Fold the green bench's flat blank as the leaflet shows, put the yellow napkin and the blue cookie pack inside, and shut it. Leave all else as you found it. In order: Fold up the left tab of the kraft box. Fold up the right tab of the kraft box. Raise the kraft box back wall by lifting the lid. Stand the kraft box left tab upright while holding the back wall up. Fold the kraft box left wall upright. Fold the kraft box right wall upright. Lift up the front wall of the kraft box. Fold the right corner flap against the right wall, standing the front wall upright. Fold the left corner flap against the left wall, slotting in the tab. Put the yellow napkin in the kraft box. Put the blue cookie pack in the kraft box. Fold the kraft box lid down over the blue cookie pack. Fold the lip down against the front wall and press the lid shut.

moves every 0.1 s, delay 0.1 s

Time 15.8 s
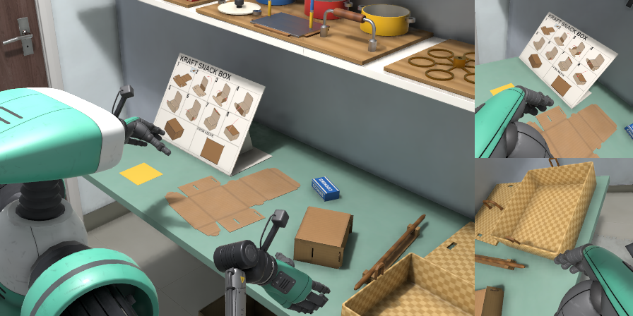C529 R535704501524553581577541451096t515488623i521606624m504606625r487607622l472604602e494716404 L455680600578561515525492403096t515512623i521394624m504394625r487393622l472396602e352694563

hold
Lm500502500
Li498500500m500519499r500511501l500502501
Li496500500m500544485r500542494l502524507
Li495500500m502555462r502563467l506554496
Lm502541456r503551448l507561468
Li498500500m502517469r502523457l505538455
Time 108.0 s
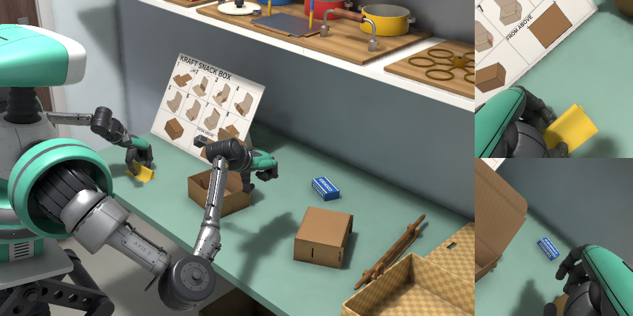C529 R517707592516597518566476571020t516523606i517572608m506544575r490540566l479539559e477700490 L428739666499600499424499435007t516470622i517439623m506457568r490460560l479460554e324686658

L499486499t500496500i500504500m500500497r500499498l500499498
L500490500t500496500i500504500
Lt500496499i500504499m500499498r499499499l500499499
Lt500496499i500504499r499499499l500499499
Li501504499m500499499
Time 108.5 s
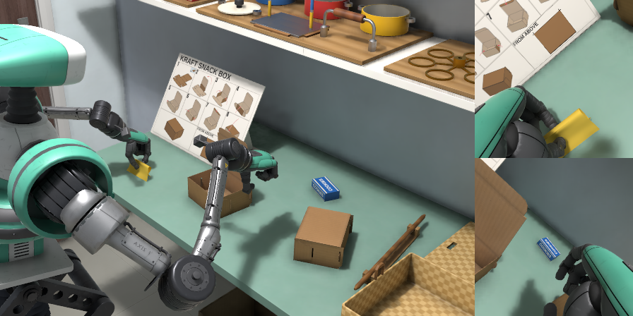C529 R517706592516597518566476571020t516523606i517572608m506544575r490540566l479539559e477700490 L428734666499600499424499435000t516463622i517445623m507456564r490459557l479459552e324684659

Lt500498500r500499499
Lt500497500r500499499
Li500503500r500498499
Lt500496499i500504499
Li500505499
Lt500495499
L500498500
L503487497t500494498i501505498
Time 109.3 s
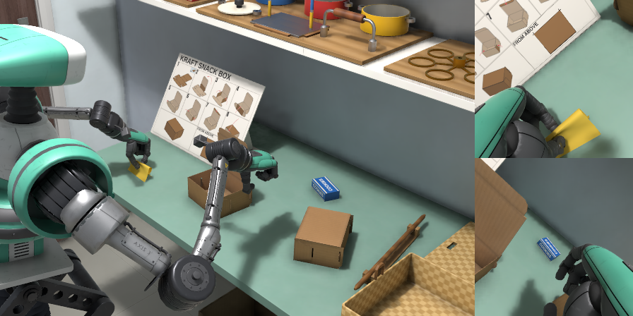C529 R517706592516597518566476571020t516523606i517572608m506544575r490540566l479539559e477700490 L428734666499600499424499435000t516462623i517447623m507455563r490457556l478458551e324684659

L507473494499500499500t500494498i501506498
L512461491
L514456489498501499500
L520458485498501499500
L526464481497501498500
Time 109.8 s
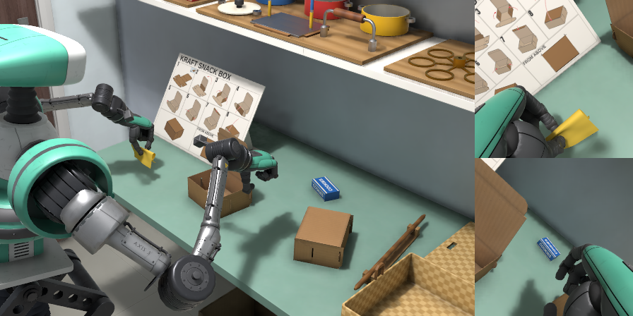C529 R517706592516597518566476571020t516523606i517572608m506544575r490540566l479539559e477700490 L433718662501600497423499436000t516462623i517447624m507455563r490457556l478458551e329686660

L534475476497501497500
L538486473496502497500
L541495471496502496500
L541498470496502496500
L541500470496502496500
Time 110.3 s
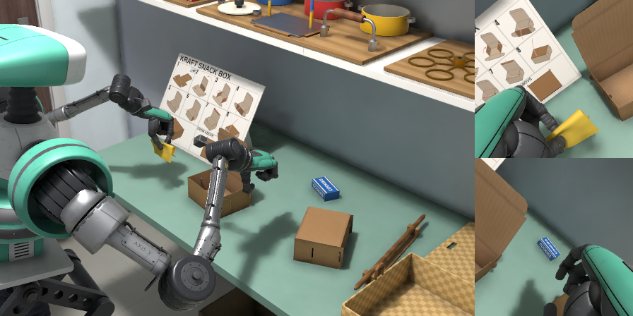C529 R517707592516597518566476571020t516523606i517572608m506544575r490540566l479539559e477700490 L451710649506599491422499438000t516462623i517447624m507455563r490457556l478458551e352697660

L541500470496502496500
L541500470496502496500
L541499470495501495500
L541499471495501495500
L540500471496502496500e534501486
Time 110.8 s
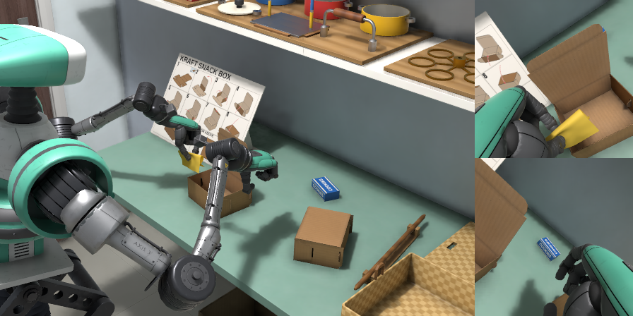C529 R517706592516597518566476571020t516523606i517572608m506544575r490540566l479539559e477700490 L472709633511598483420499440000t516462623i517447624m507455563r490457556l478458551e374703654

L537500473497502496500
L532500477497501496500
L520500485
L508499494499500499500
hold
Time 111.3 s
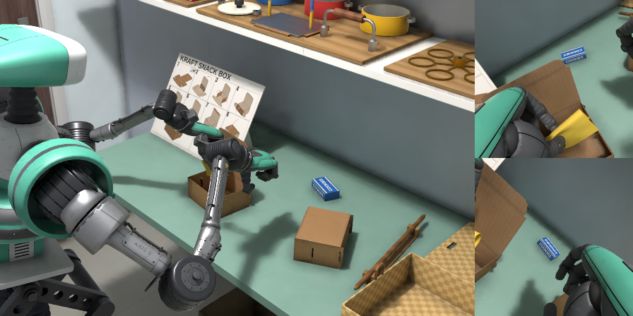C529 R517707592516597518566476571020t516523606i517572608m506544575r490540566l479539559e477700490 L487710622515596478418500442000t516462623i517447624m507455563r490457556l478458551e389703647

hold
hold
hold
L505517502
L509533504
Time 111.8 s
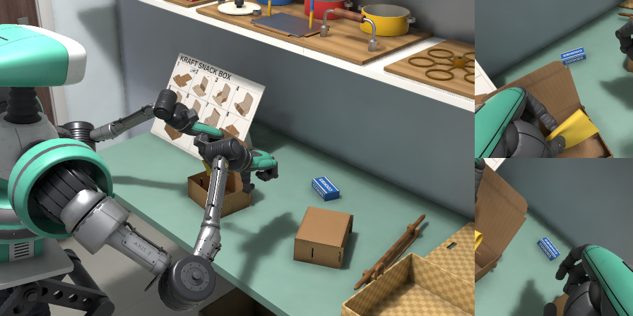C529 R517706592516597518566476571020t516523606i517572608m506544575r490540566l479539559e477700490 L487710622516596478418500442000t516462623i517447624m507455563r490457556l478458551e389703646

L508540504
L506534503
L503532501
L501530500
L499530500
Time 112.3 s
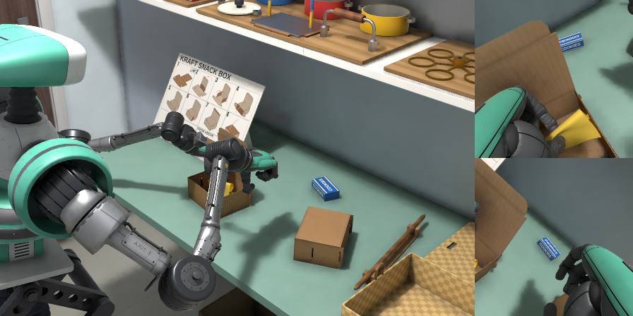C529 R517706592516597518566476571020t516523606i517572608m506544575r490540566l479539559e477700490 L491728623515596478418500442000t516462623i517447624m507455563r490457556l478458551e386708644

L500527500e491506498
L500518500e494503500
L500507500
hold
hold
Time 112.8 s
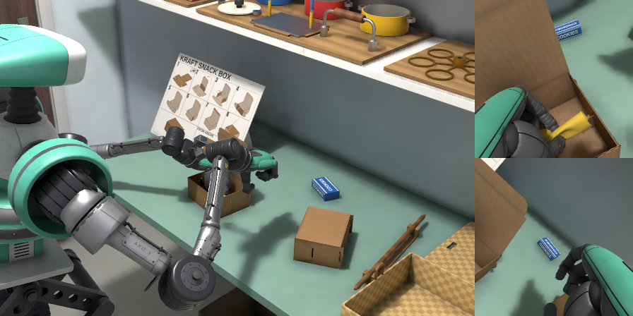C529 R517707592516597518566476571020t516523606i517572608m506544575r490540566l479539559e477700490 L491737623516596478418500442000t516462623i517447624m507455563r490457556l478458551e382710643

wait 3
Lt500499500i500500499m500500502r500501502l500501501
Lt500509501i499489501m500501507r500501504l500501503
Lt499516502i498481502r500504507l501503506
Lt499516501m500501508r500502507l501502507
Li499490501r500501505
Lt500504500r500499503
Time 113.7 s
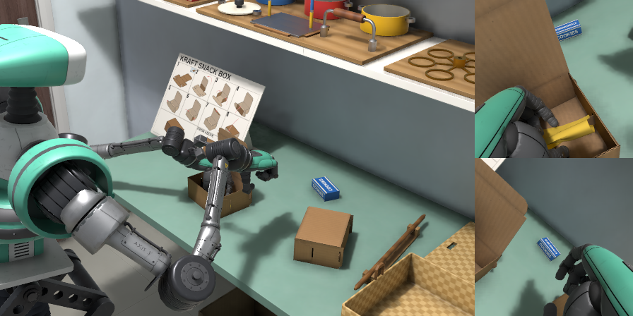C529 R517706592516597518566476571020t516523606i517572608m506544575r490540566l479539559e477700490 L490737623516596478418500442018t515477624i515429625m507457572r490460564l479461558e382710643

Lm499499502r500500502l500500501
hold
Lm500500501
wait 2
L498481499
L496461498
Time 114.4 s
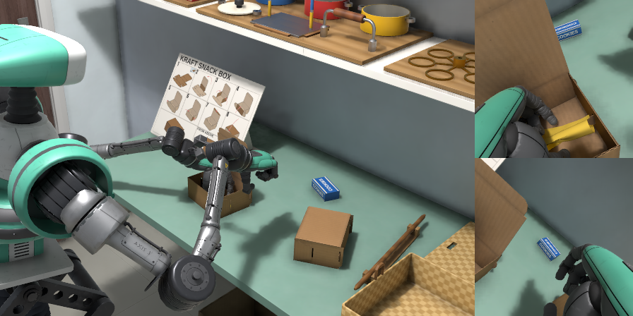C529 R517706592516597518566476571020t516523606i517572608m506544575r490540566l479539559e477700490 L490737623515596478418500442022t515479624i515427626m506457574r490460566l479461559e382710643

L492447495
L486449494500501499500
L474460505502502497500
L463475520504504496500e465494522
L456488532505506494500e446494526
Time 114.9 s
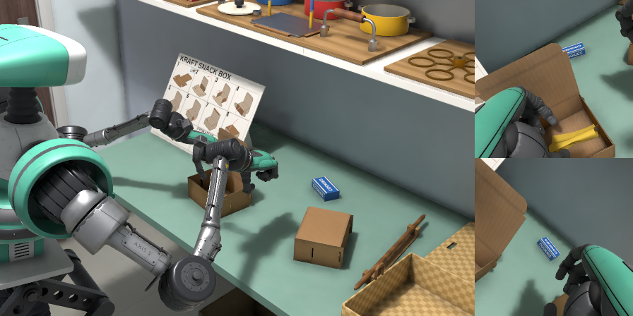C529 R517707591516597518566476571020t516523606i517572608m506544575r490540566l479539559e477700490 L483715624518596479418504443022t515479624i515427626m506457574r490460566l479461559e383706647

L455494537505507493500
L455497538506507493500
L456497536506507493500
L459497533506506494500
L466498528504505495500
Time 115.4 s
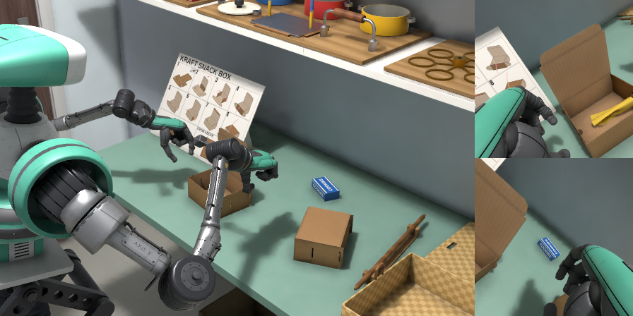C529 R517706592516597518566476571020t516523606i517572608m506544575r490540566l479539559e477700490 L461711642528595486413519454022t515479624i515427626m506457574r490460566l479461559e352701658

L480498517503503497500
hold
L500500500
hold
hold
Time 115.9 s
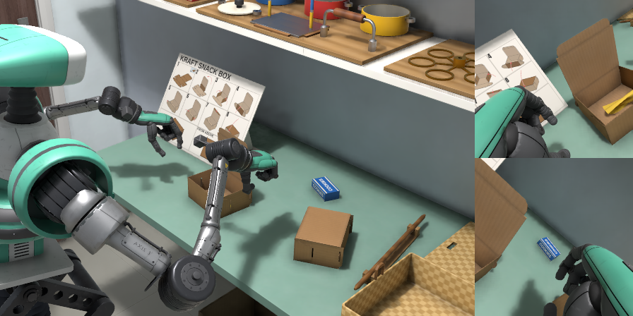C529 R517707592516597518566476571020t516523606i517572608m506544575r490540566l479539559e477700489 L454711648532594489412524458022t515479624i515427626m506457574r490460566l479461559e336693660

B502499502
B509498507
B518496515
B527493523
B533492528
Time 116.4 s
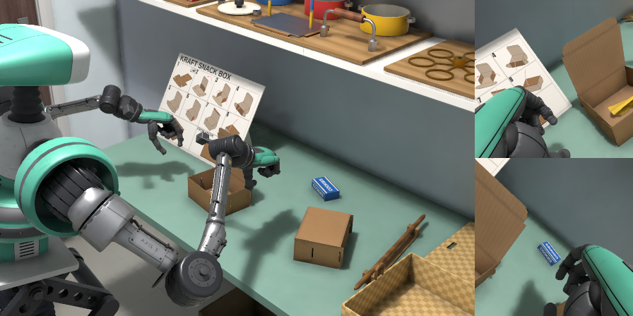C529 R519706597516597519564475573020t516523606i517572608m506544575r490540566l479539559e481700493 L455710652532594490414525456022t515479624i515427626m506457574r490460566l479461559e337693660

B536491530
L500500500 B535492529
B531492526
B524494520
B514496513
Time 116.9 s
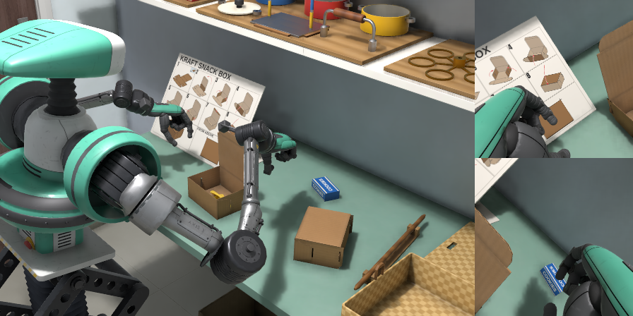C529 R530707618514597520557476579020t516523606i517572608m506544575r490540566l479539559e502700510 L461711666532594492418524448022t515479624i515427626m506457574r490460566l479461559e342693662

hold
hold
hold
hold
hold
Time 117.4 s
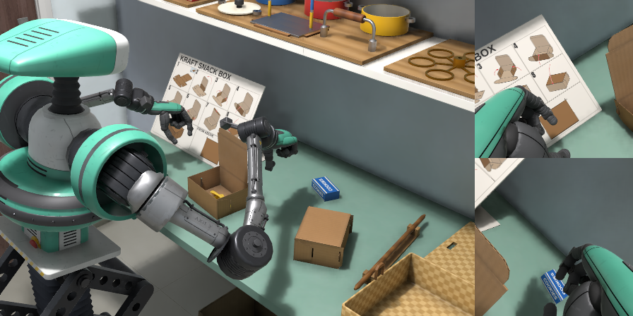C529 R531706620514597520555476580020t516523606i517572608m506544575r490540566l479539559e506700514 L461711668533594493419524446022t515479624i515427626m507457574r490460566l479461559e343693663

hold
hold
hold
Ri500500501
Rt501496507i499506508
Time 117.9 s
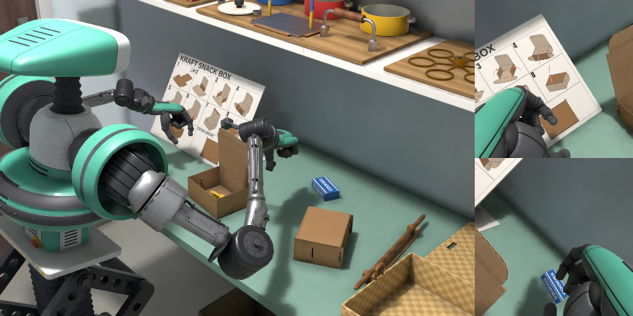C529 R531706620514597520555476580020t516523606i517572608m506544575r490540566l479539559e506700514 L461711668533594493419524446022t515479624i515427626m506457574r490460566l479461559e343693663

Rt502485515i498518515
Rt500473516i499528514
Rt499472509i500523507
Rt499481502i501511501
Rt498492500i500505499
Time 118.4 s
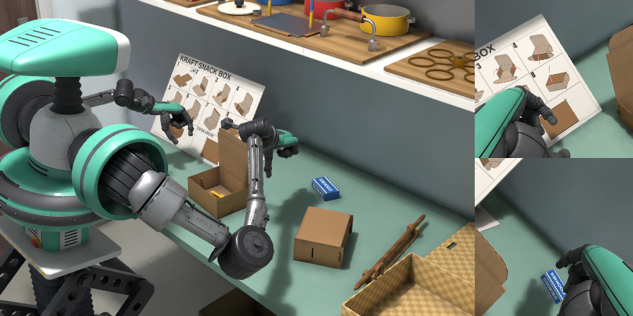C529 R531706620514597520555476580064t517494624i515602625m506544575r490540566l479539559e506700514 L461711668533594493419524446022t515479624i515427626m506457574r490460566l479461559e343693663

Rt498496499
hold
Rt500499500
R504500502499502500500t500507501i500496501
R514501509497507501500t500513502i500491502
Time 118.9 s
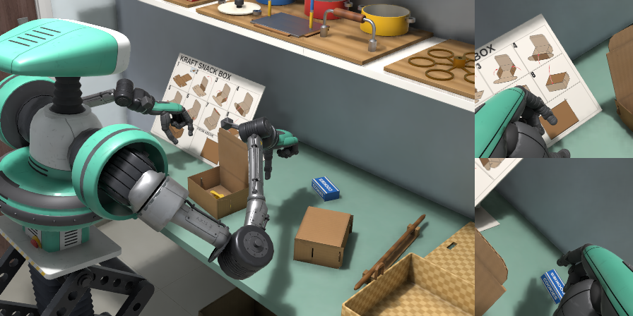C529 R531706620514597520555476580071t515488623i515605624m506544575r490540566l479539559e506700514 L461711668533594493419524446022t515479624i515427626m506457574r490460566l479461559e343693663

R525503515494512502500t500514501i500489501
R533503519492516502500
R535503520492517502500t500505500i500496500
R535503521492518502500i500496500
R535506520492518501500t500497499i500497500
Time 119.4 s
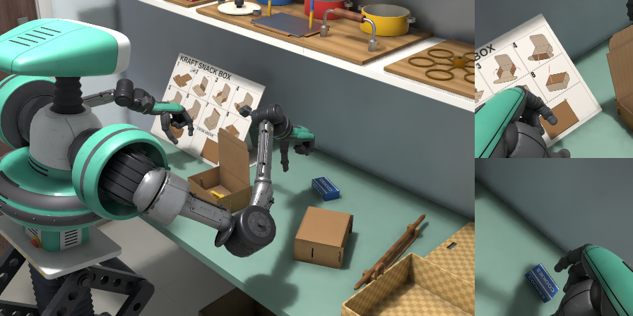C529 R546708628513599506573487567049t515504625i515593625m506544575r490540566l479539559e508698529 L461711668533594493419524446022t515479624i515427626m507457574r490460566l479461559e343693663

R535510521491518501500t501509501i501482500m500500498r500500498l500500499
R534519520492517501500t500502500i500498500m500500499r499500500l501500500
R532530519493516501500t501516499i501487500m500500498r500501498l500500499
R529538516493514501500t499496499i499508500m500500501r500500501l500500501
R524538513495511501500
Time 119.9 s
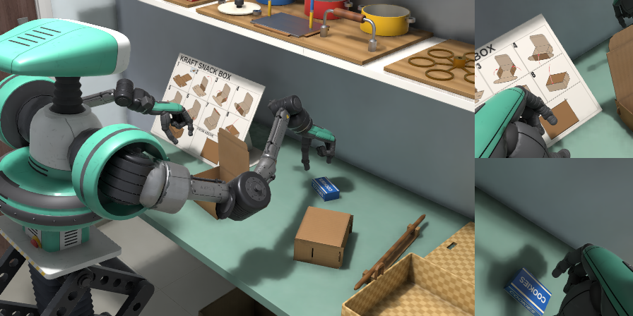C529 R563718637508599489590498543034t516513625i516580626m506544573r490540565l479539559e506690552 L461711668533594493419524446022t515479624i515427626m506457574r490460566l479461559e343693663

R517531509497508500500
R509518504
R503506501499502499500
hold
hold
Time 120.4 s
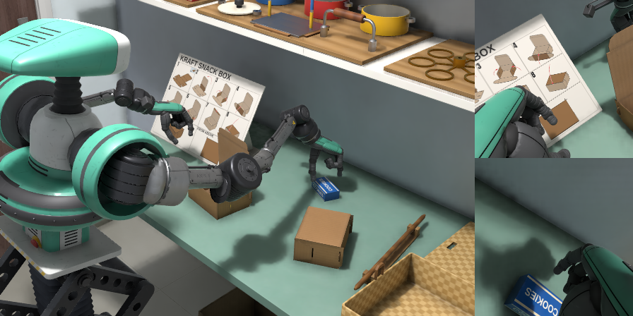C529 R568728639506598483594501534047t515504625i515589626m506544574r490540566l479539560e501684564 L461711668533594493419524446022t515479624i515427626m506457574r490460566l479461559e343693663

R499508496
R498516492501502500500
R499522491
R501520494
R501513498
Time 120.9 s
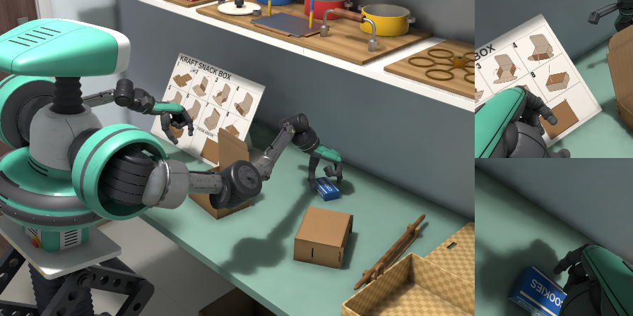C529 R568735637505599484595500532047t515504625i515589626m506544574r490540566l479539560e501688562 L461711668533594493419524446022t515479624i515427626m506457574r490460566l479461559e343693663

hold
R499500500
hold
hold
Rt500505500i500497500
Rt500510500i500491500
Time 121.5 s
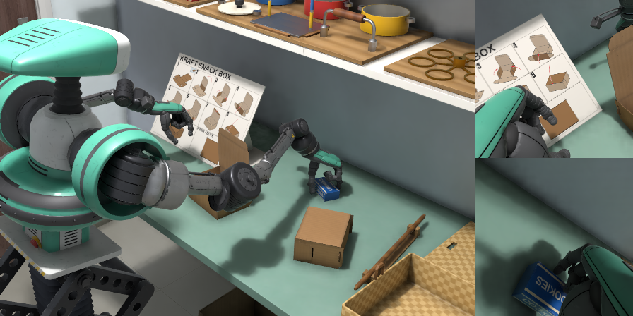C529 R568737637505599484595500533047t515504625i515589626m506544574r490540566l479539560e501689561 L461711668533594493419524446022t515479624i515427626m506457574r490460566l479461559e343693663

Rt500511500i500491500
Rt500510500i500490500
Rt501500500i500498500
Rt501503499i501495499m500500499r500500499l500500499
Rt501509498i501490498m500500497r500500497l501500497
